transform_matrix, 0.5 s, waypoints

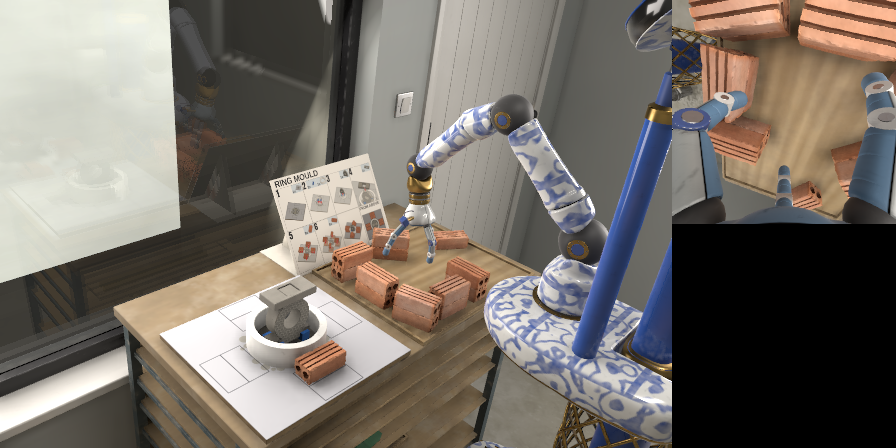R 477 51 136, -22 8 -97, 92 -31 -23, 142, tips 0 -54 147, 81 46 141, -81 47 141. Base. Camera -385 1295 984, 62 -64 -46, -69 -72 7
matrix: 0.318 0.922 -0.220 0.477 0.948 -0.308 0.079 0.051 0.005 -0.234 -0.972 0.136; gripper: 0.142; thumb: 0.000 -0.054 0.147; index: 0.081 0.046 0.141; middle: -0.081 0.047 0.141
base: 0.000 0.000 0.000

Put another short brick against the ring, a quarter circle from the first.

matrix: 0.451 0.875 -0.178 0.527 0.893 -0.444 0.081 -0.142 -0.009 -0.195 -0.981 0.132; index: 0.081 0.047 0.141; middle: -0.081 0.046 0.141
